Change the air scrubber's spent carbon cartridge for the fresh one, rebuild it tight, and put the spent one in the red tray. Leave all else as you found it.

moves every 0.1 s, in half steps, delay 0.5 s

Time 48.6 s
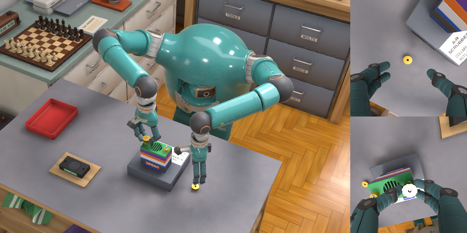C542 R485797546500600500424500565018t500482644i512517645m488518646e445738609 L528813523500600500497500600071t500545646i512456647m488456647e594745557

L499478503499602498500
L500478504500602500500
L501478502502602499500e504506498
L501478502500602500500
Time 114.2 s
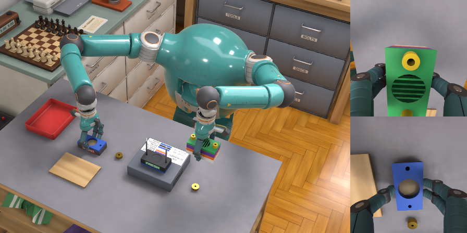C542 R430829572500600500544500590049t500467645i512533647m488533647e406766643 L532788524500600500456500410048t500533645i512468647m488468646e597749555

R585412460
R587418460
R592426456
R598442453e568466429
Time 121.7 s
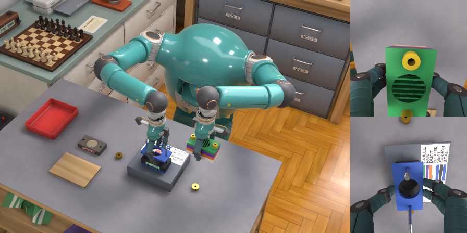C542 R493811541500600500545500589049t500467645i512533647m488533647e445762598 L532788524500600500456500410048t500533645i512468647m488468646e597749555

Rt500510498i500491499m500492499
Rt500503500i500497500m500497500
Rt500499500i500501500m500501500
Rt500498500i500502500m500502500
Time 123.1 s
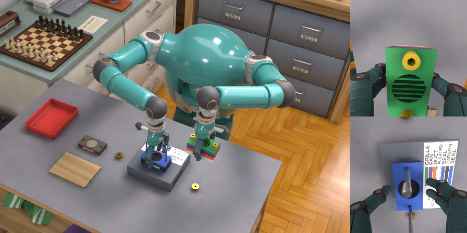C542 R493814541500600500545500589070t500456646i512543647m488543647e444762598 L532787524500600500456500410048t500533645i512468647m488468646e597749555

R500460500
R501428502
R499404503 L498498501
R488406507500494500500e508452514 L487498505
R469428515500486500500 L470500512
R437462530500474500500 L443500524
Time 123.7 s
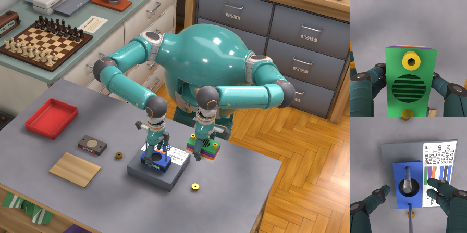C542 R493810541500600500545500589072t500455646i512544647m488543647e445760598 L532788524500600500456500410048t500533645i512468647m488468646e597749555

R408488544500460500500 L420502533
R388506555500452500500 L406500541e424492510
R388518555500450500500t500504500i500496500m500496500e412518569 L403500542e417490515
R409550546500456500500t500512500i500488500m500488500e424528562 L403498542e411496520
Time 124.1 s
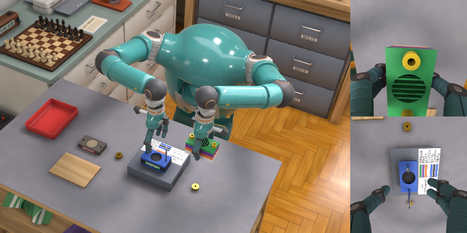C542 R492794542500600500542500591072t500455646i512544647m488543647e447753599 L530787525500600500456500410048t500533645i512468647m488468646e596749555

R434582534501466502500e440540549 L408500538e412500523
R456608520503476501500t500502500i500498500m500498500e456548531 L424506531e429502523
R476606510502484499500t500507499i500495499m500495499e473544518 L445508523e452500520
R491584504500490500500t500502500i500498500m500498500 L470516512e475506508
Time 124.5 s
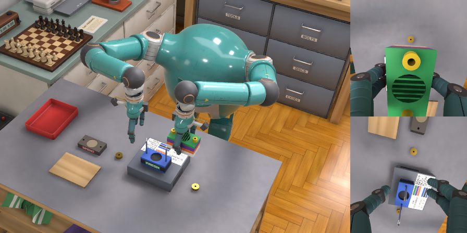C542 R472792552500600499513501599072t500455646i512544647m488543647e433753609 L513788532500600500456500410048t500533645i512468647m488468646e583748556

R494554502t500507499i500494499m500494499 L491520504
R498524501500498500500t500501500i500498500m500499500 L501512502
hold
L500500500
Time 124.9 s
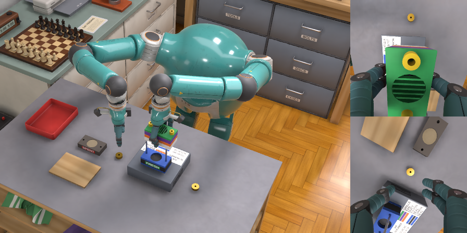C542 R459810559500600500490500599054t500464646i512535647m488534647e419761620 L495789540500600500456501410048t500533645i512468647m488468646e565748561

Rt500499500
hold
hold
hold
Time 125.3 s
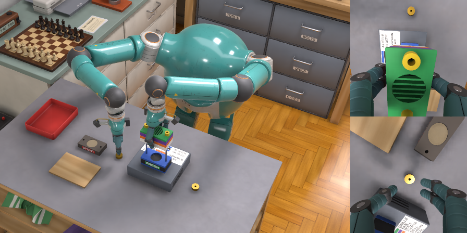C542 R458820559500600500486500599044t500469645i512531646m488530646e416767622 L493792541500600500456500410048t500533645i512468647m488468646e562749562

L502500499
hold
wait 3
L499500503
L499502503
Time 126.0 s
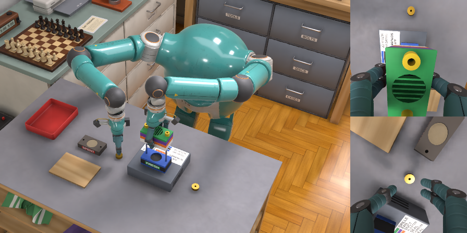C542 R458820559500600500486500599046t500468645i512531646m488531646e417767622 L493792541500600500456500410048t500533645i512468647m488468646e562749561

L498508501500502500500
L500510500
L500510500
L500506500
hold
L500500500
hold
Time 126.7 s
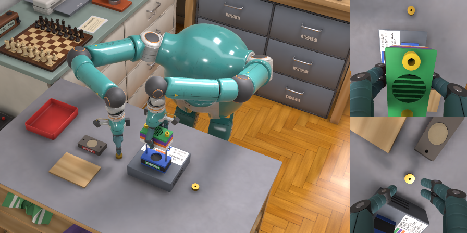C542 R458820559500600500486500599046t500468645i512531646m488531646e417767622 L492793541500600500456500410048t500533645i512468647m488468646e562750561

hold
L503500501
L505500502
hold
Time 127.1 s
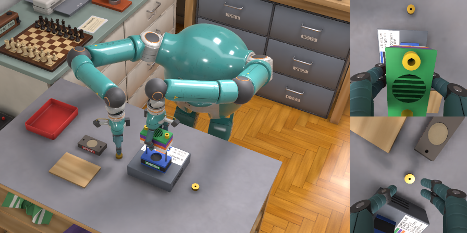C542 R458820559500600500486500599046t500468645i512531646m488531646e417767622 L492794541500600500455500411048t500533645i512468647m488468646e563750561

L503498501
L503498501t500476493m500519495
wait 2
L497498499
L492498497
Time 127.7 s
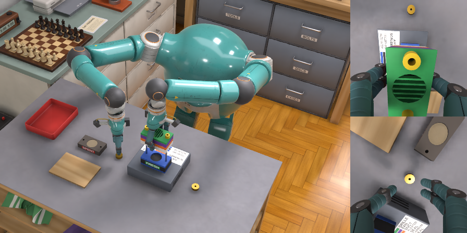C542 R458820559500600500486500599046t500468645i512531646m488531646e417767622 L493795541500600500455500411048t500533645i512468647m488468646e564751560

hold
L496500500
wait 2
L500502500
L503504501
L503504501
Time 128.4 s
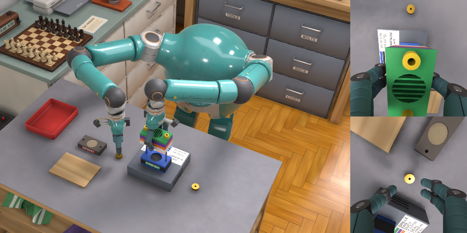C542 R458820559500600500486500599046t500468645i512531646m488531646e417767622 L492794541500600501455501410048t500533645i512468647m488468646e562751561

hold
hold
hold
L502504499
L502508499
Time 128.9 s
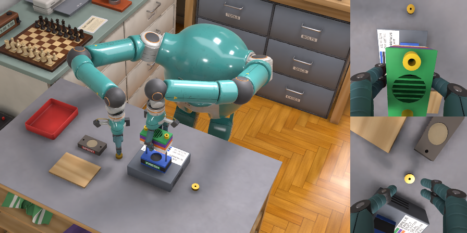C542 R458820559500600500486500599046t500468645i512531646m488531646e417767622 L492795541500600500455500411048t500533645i512468647m488468646e563751560

L500510500
hold
hold
hold
L500506500
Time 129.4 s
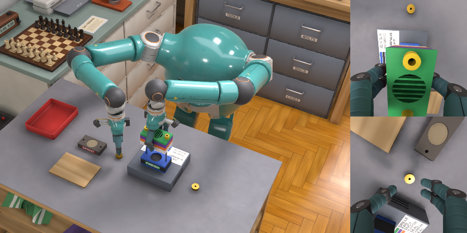C542 R458820559500600500486500599046t500468645i512531646m488531646e417767622 L493796541500600500455500411048t500533645i512468647m488468646e563751560

L500514500
L500518500
L500516500
hold
